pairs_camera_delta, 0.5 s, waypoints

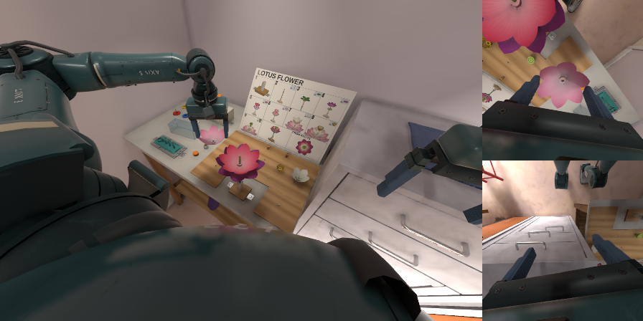R 296 64 254, 0 65 76, -93 -29 24, 110. L -98 -89 541, 0 65 76, -100 0 0, 84. Base. Head 34 49. Camera 536, 0 -65 -76

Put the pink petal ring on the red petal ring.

R: position x=+0 y=+0 z=+0 | L: position x=+59 y=-7 z=-74 rotation rx=+0.2 ry=-7.9 rz=-8.8 grip=-10 | base forward=+0 left=+0 turn_left=+0.0
